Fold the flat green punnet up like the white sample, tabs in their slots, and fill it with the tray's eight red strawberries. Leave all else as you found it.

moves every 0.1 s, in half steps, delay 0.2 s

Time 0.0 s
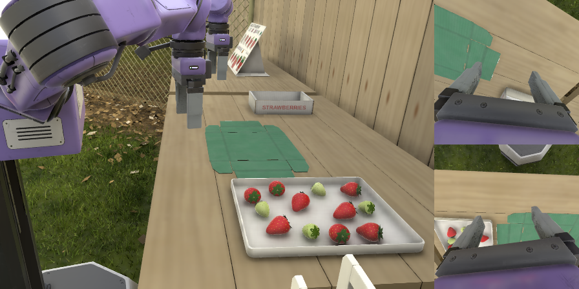C522 R486558427500600500469500595094e459510347 L500555530500600500469500595094e420477526

hold
B501500494
B503500479
B505500460
L503500497 B507500448
R500500496 L502500495 B507500447
B506500458
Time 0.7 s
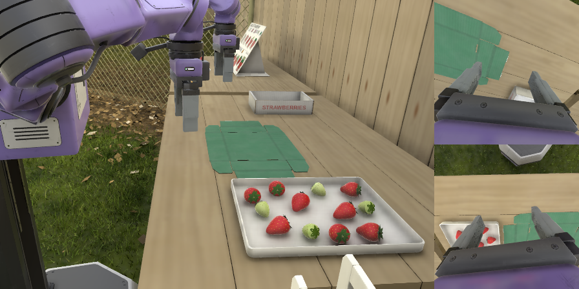C522 R484558417500600500478500598094e450509341 L509555519500600500479500598094e428477522

B503500476
hold
R500500504 L498500505
hold
hold
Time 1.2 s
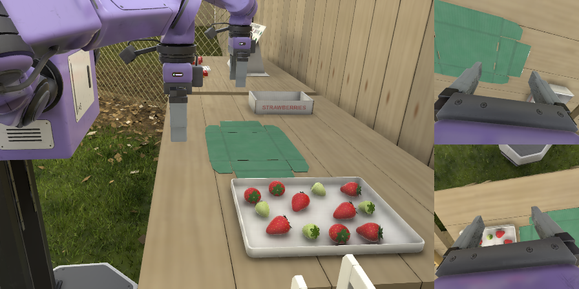C522 R482558409500600500487500599094e441510336 L515555508500600500487500599094e436477518

hold
hold
R496502506499496498464 L505504496499500498500
R480516539492470492500 L537522474502500488500
R462534575485442485500 L573542447503502477500
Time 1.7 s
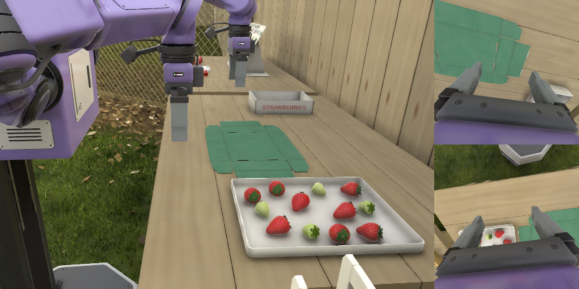C522 R482558410500600500486500599076e442509336 L515555509500600500487500599094e435477519

R447548605481420480500e565440577 L601560427504504468500
R442554618477410477500e578438602 L615568417504504464500
R438554626479404476500e585442623 L617568413503504462500e560560446
R437554629479404476500e583448645 L618568411505504461500e562570456
R435554630479402476500e578456663 L618566409503504462500e566578472
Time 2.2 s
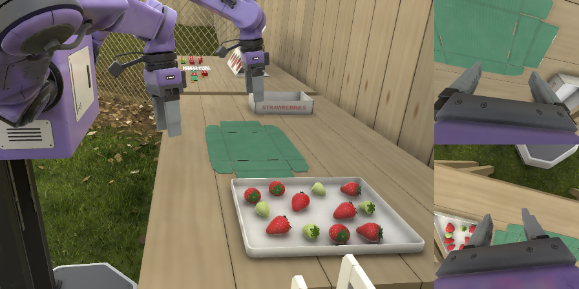C522 R474567428516598490442517580058e454498352 L534566495519598502488500599094e445485509

R434556630479404476500e569468677 L618568409503504460500e567590478
R434556630479404476500e556482687 L618566409503504460500e568604480
R436552625480408478500e540498681 L611562414503502462500e562614476
R452536592487432486500 L581544435501502471500e542588480
R471520554 Le521550487
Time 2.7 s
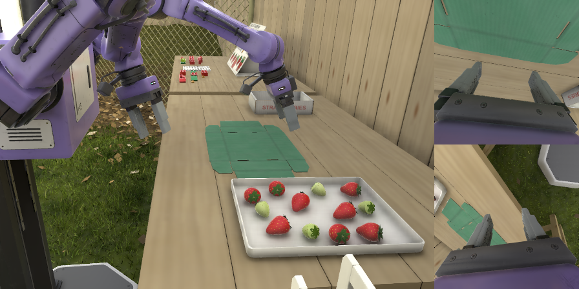C522 R461577454538592492411539524058e468491387 L557579478543590505491499600094e459504504

R487508521499484498500
hold
hold
hold
L503526501501500497500e507512506
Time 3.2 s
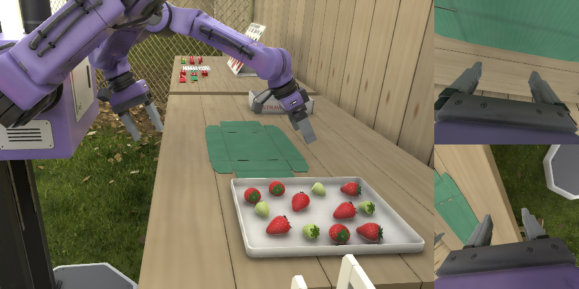C522 R458580461542591496410542508058e469492396 L562582473549587504491500600094e461510502

R501500502 L503546501e512524508
L500554500e514528507
R503500501 L499542503e509518505
L491526499500498500500e502504506
L480512498e497486508
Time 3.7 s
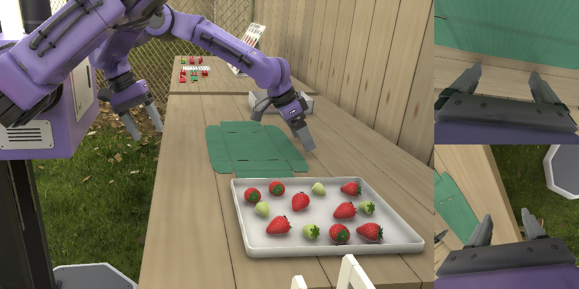C522 R458580461542591496410542508058e469493396 L563589473550586505491500600094e463514503

L456506495500502500500
L436506492501506502500
L420506491501510502500
L415506490501510502500
L415508490501510502500
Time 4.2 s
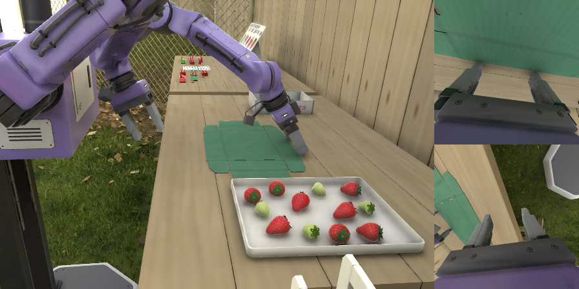C522 R458580461542591496410542508058e469493396 L555590472551586504493500600094e460506504

L415508490500510504500
L415508490500512504500e463450500
L414508491502512504500e466454508
L414508491502510504500e465456504
L414508491501510502500e461458495
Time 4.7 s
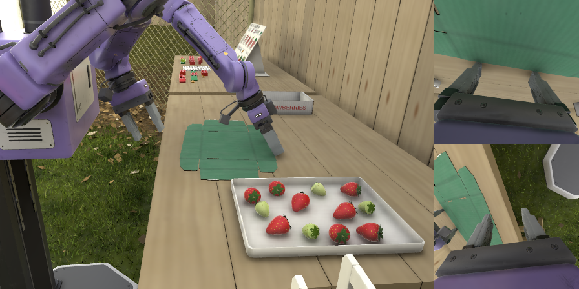C522 R458580461542591497410542508058e469493396 L539590470551586500501500600094e452493504

L414508491502510504500e459460491
L418506491501510502500e461464495
L436496492502508504500e473472509
L454486500501506508476
L444474528504502529500
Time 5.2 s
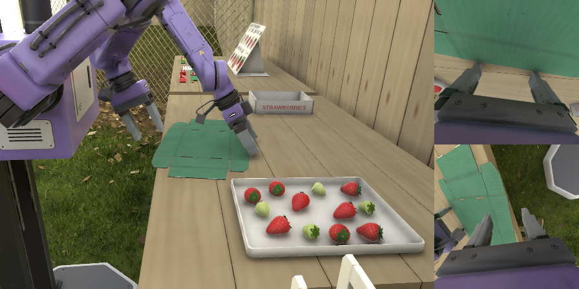C522 R458580461542591497410542508058e469493396 L524590469552585496507500600094e443485502

L416468557504500550500
L377480585505500568500
R498500501499500498500 L359494597504502572500
L367518587503502564500e498518614
L394538569502502551500
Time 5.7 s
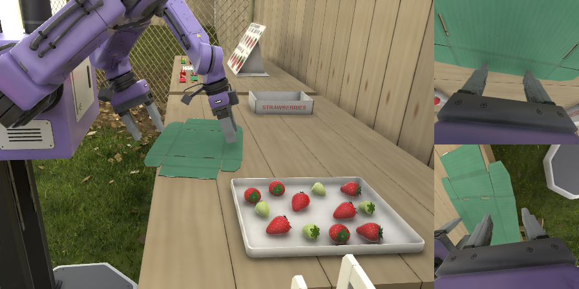C522 R458580461542591497410542508058e469493396 L507586480524597499508499600070e443483526

L433544542501500534500
L464540524
L487526510
L493518505502500504500
hold
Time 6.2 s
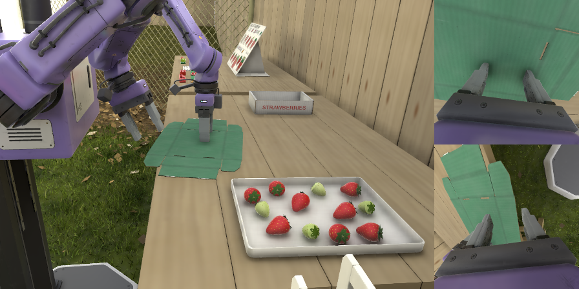C522 R458580461543590496410543508058e469492396 L494591489502600500508500600070e444486536

hold
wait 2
R516526502
R532554504501500502500
R540572503e534548509
R538566501
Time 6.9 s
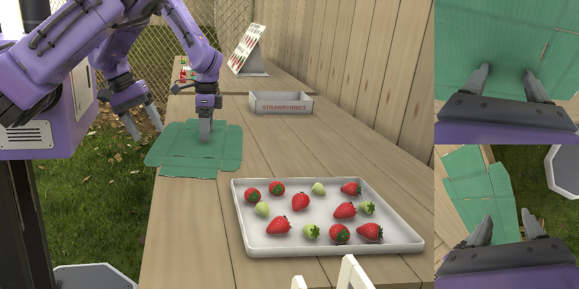C522 R459582461543590496410543508058e470494397 L494591489501600500508500600070e444487536

R526536500
R517500499
R513472499
R515456500
R522456500501498506500e496498456
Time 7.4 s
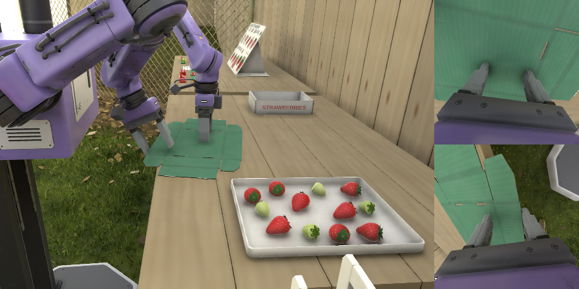C522 R465590461542591497409542508058e474499396 L493591489501600500508500600070e444487536

R528460499501500517500
R537470500501500534500
R548478499503500549500
R560486498505500559500e523572421
R570494496505500559500e523576436
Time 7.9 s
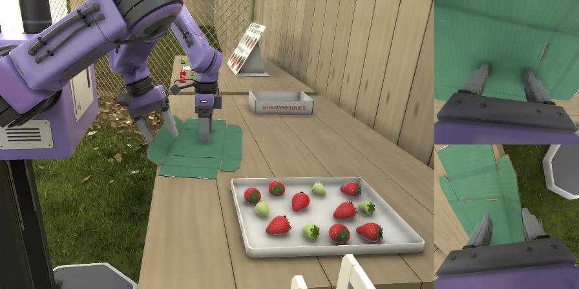C522 R468583460530595497405531507059e474502385 L493591489501600500508500600070e444487536

R576506494505500543500
R563512495502500521500
R509500501500500496500
R448486505498500475500e485458517
R418494507497500467500e484446533
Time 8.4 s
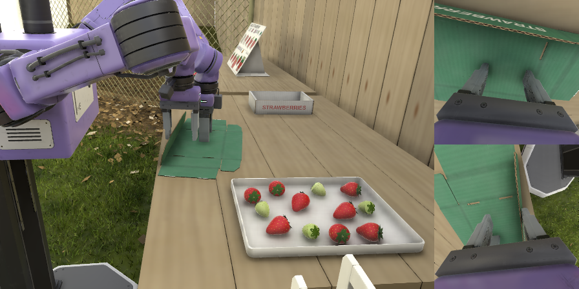C522 R481582459500600500400500508058e478512377 L493591489501600500508500600070e444486536

R420516506497500468503e489456541
R451542503e501486539
R479554502499500498500e513516521
R501550502501500513500
R509536501503500523500
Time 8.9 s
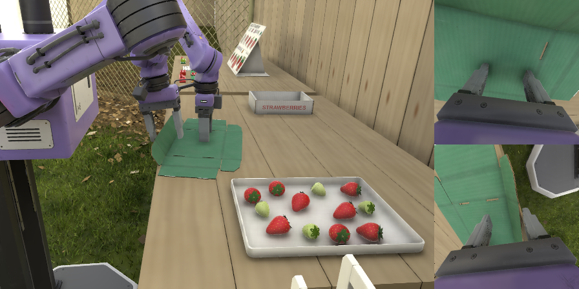C522 R468584460519598499402519508061e476506384 L493591489501600500508500600070e444487536

R511522500503500527500
R513514499502500530460
R509510501500500522460
R507510501501500513472
hold
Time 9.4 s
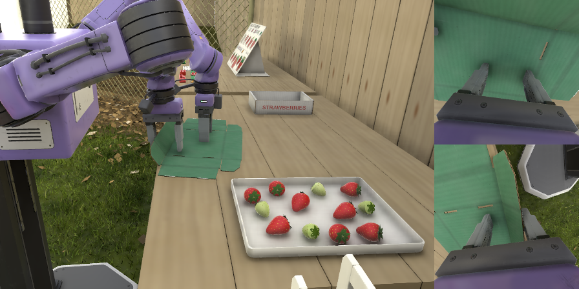C522 R469590460503600500400503508028e479513380 L493591489501600500508500600070e444487536

R503506501501500502482
R503506501500500500500
hold
hold
hold
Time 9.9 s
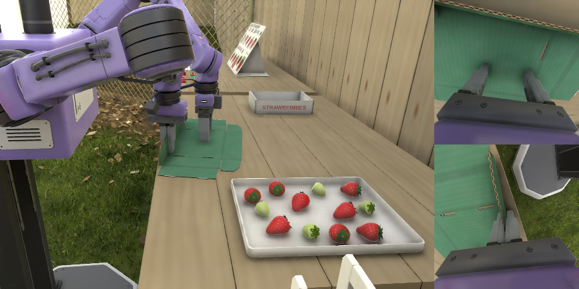C522 R470591460500600500400500508005e479514380 L493591489501600500508500600070e444487536

hold
R503502501 L503482507501500502460
R506498499500498500500 L514450513502498506460
R522498495500488500500e502512488 L546432532500488511460
R539498490500478500500e503522481 L577434548500476515500
R555498485500468500500e503528477 L597452561500468520500
R561500485500466500500e501526478 L609468562499466522460
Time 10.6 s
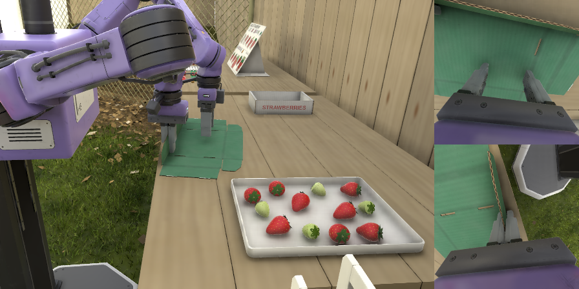C522 R472591460500600500400500505005e479515378 L497584492497600500505500600070e444486538

R545498489504474500500e499524472 L613482546499474522466
R526494495511486500500 L612494522499486522500
R510490498516494502500 L602514505498494520500
R503488497519498503500 L586536494497498519500
R501488497519500503500 L553560491
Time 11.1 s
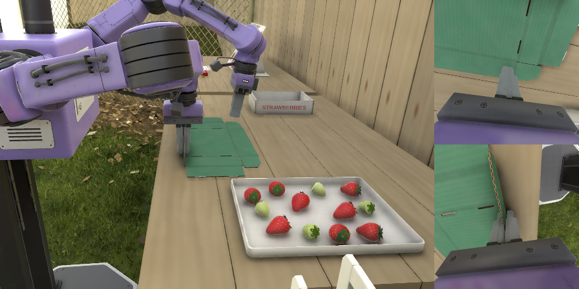C522 R480590458500600503401500487005e479520373 L519579501482598498487500599000e457501532

R500488500516500502500 L520570491
R498496501507500501500 L496554495
R496502502496500500500 L488526497
R498510501488502498500 L486504497
R499514503484500498500 L488494498500500500500
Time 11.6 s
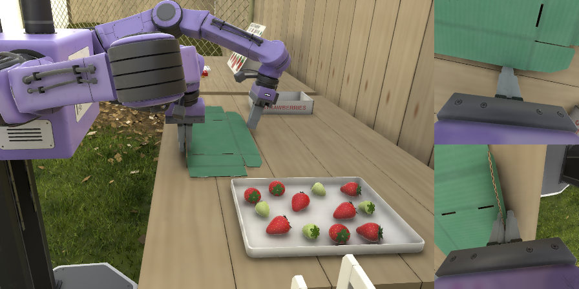C522 R481588457498599513401500486005e477522368 L527589500475597497486500599000e464512526

R501518502481500497500 L486492497
R503518501483502496500 L483488496e492486512
R504514500488502497500 L478480494e487476516
L470472491e484468518
L463470490
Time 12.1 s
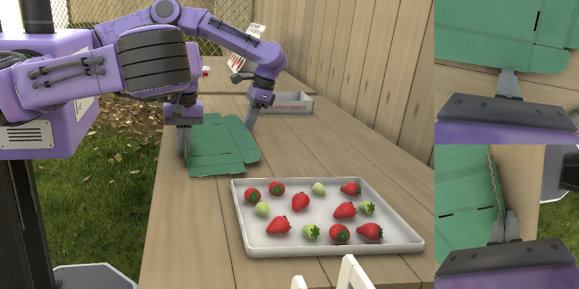C522 R480591458500600502401500485005e479519375 L524588500475597497486500599000e462509528

L456472488500500500500
L452478490500500496500
L450486491500500489500
L449494493502500484500
L451504492504500479500
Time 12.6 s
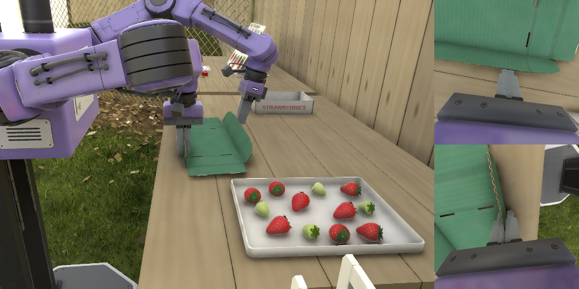C522 R480591458500600500401500486005e479518375 L517583499477597497487500599000e456500532

L454514494504500474500
L456522495504500474500
L461530495503500477500e464468513
L468528496500502480500
L481492495496500486500
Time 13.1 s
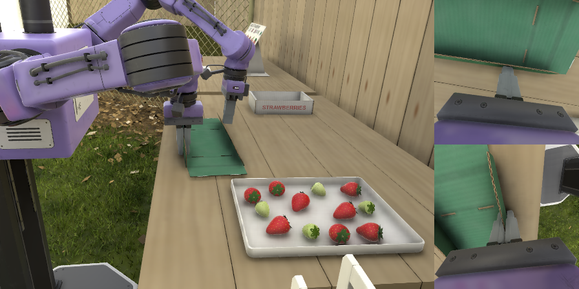C522 R480591458500600500401500485005e479518376 L507584497493600500486500599000e447489536

L491452499491500493500
L507432512486500497500
R503506501500504500500 L527428534484500498500
R503506501 L548452558484500498500
L562478574485500500500
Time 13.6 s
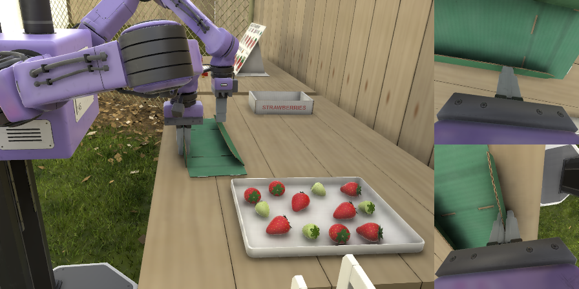C522 R480591458500600500401500486005e479519375 L505579498502600495487505599000e441486542

L570496583485500500500e516546554
L568502584487500499500e520550548
L551504563
hold
L512500512499500498500
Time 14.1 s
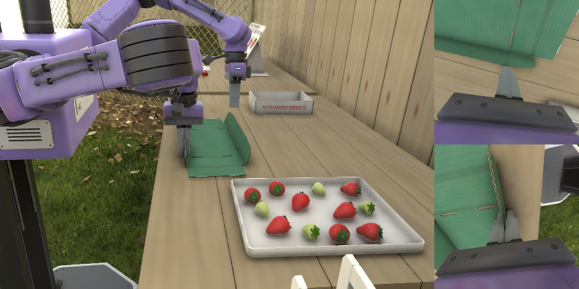C522 R480591458500600500401500487005e479518376 L517574512502599484487516598000e443493552

hold
hold
L500502500
L500516500
L500540500
L503566501
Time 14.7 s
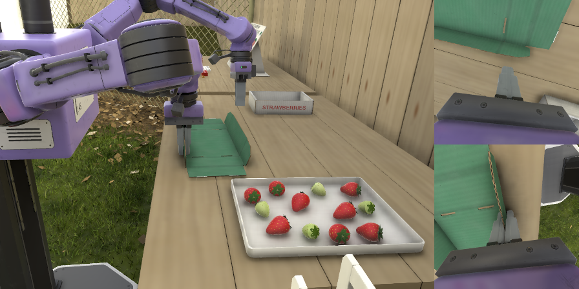C522 R480591458500600500401500487005e479518376 L520574515503599483487517598000e443494552

L503580503498502501500
L486570508
L455546517
L428520515500500500500e455484538
L417506505
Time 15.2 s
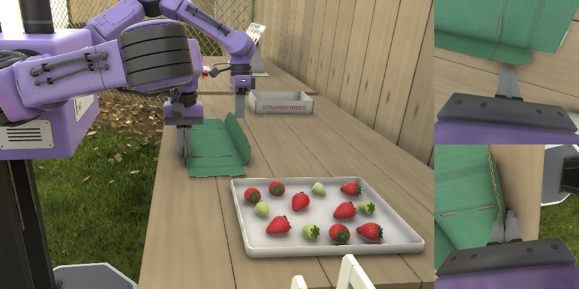C522 R480591458500600500401500487005e479518376 L519587516502598483487518598000e445498554

L421502483
L431502464
L446500445
L464500431
L488500420
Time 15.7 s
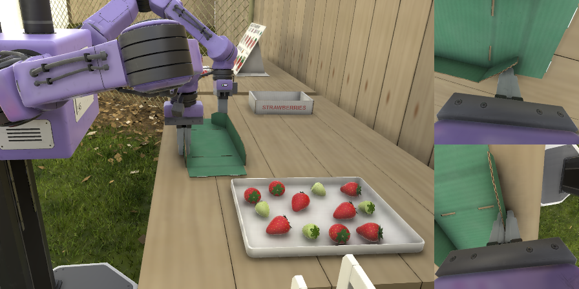C522 R480591458500600500401500486005e479518376 L504588514503598483488517598000e437492557

L515500418e538498451
L537502428
L553500447
L531496461
L480488463
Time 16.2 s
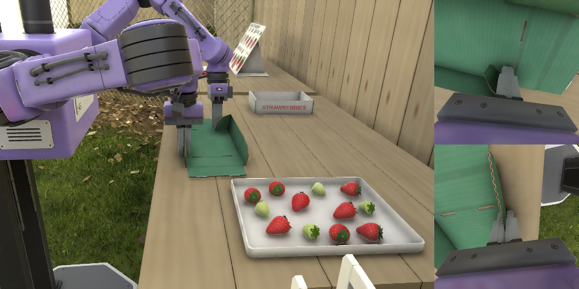C522 R480591458500600500401500487005e479518376 L504588499502599483488517598000e444491548

L437464468
L415430479e429448517
L406418505
L395434534
L383460556
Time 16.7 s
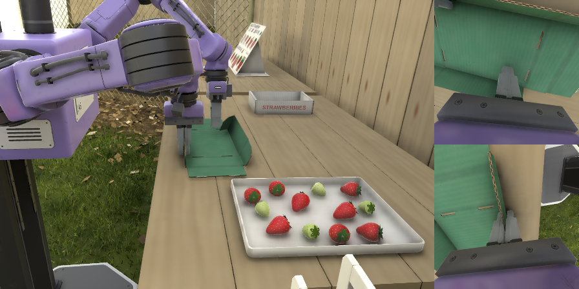C522 R480591458500600500401500487005e479518376 L497581493503598483488517598000e436485548

L375480568e378492580
L376500570e386524596
L382522565e404558610
L408552550e443582607
L443584531e495590585
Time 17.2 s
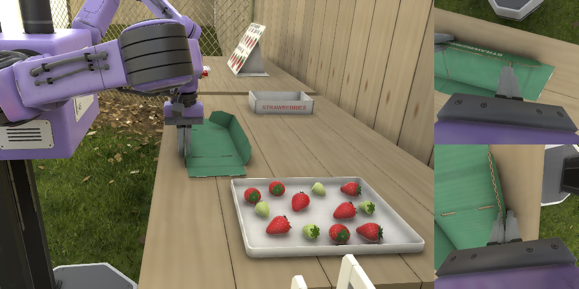C522 R480591458500600500401500487005e479518376 L474575505503598483487518598000e413484565

L486586519e528572551
L526560521e538546523
L555528522e538522503
L571508518e544508490
L576502500
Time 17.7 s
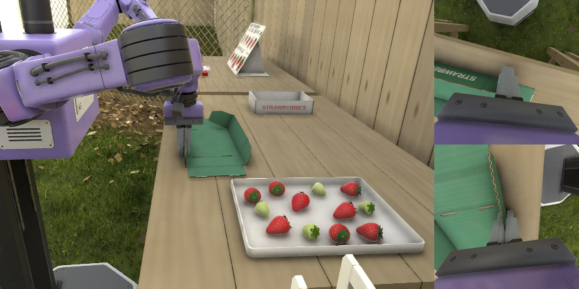C522 R480591458500600500401500487005e479518376 L467588511502598483488518598000e415497576

L577502482
L568500460
L555500440
L533500425e560484446
L510500415e550484448
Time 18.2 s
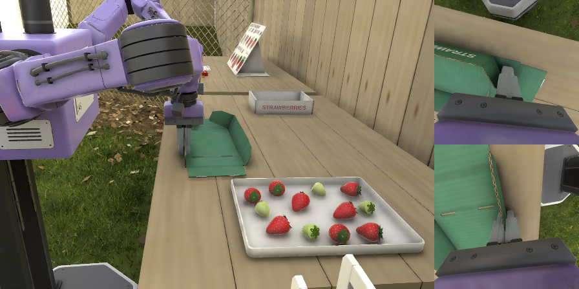C522 R481591458500600500401500487005e479518376 L482588509502599483487517598000e428495568

L484500422
L462500436
L479496455
L526488469
L564464486496500502500
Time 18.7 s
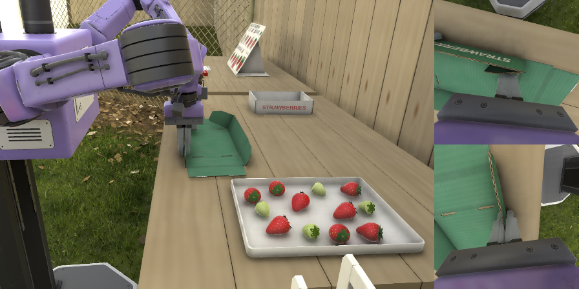C522 R480591458500600500401500487005e479518376 L481588494503599483488517598000e434491559

L577430502494500501500e506508504
L559416531491500499500e477510534
L532428571488500498500e451520564
L510456605488500497500e432534585
L495482626487500499500e421550595
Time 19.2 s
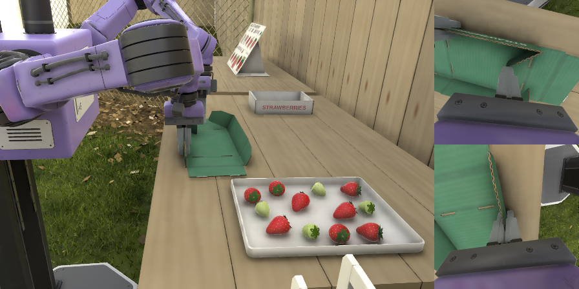C522 R480591458500600500401500487005e479518376 L491578494502598480487520597000e434493562

L487498634488500498500e414562593
L482506636488500498500
L481508639488500498500
L481510639488500498500
L483510614491500499500
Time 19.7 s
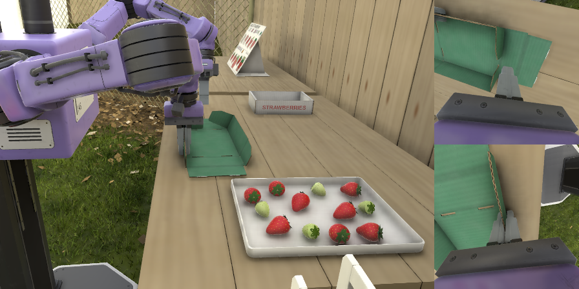C522 R480591458500600500401500487005e479518376 L490574519504596471488529595000e417505580

L487508573
hold
hold
hold
hold
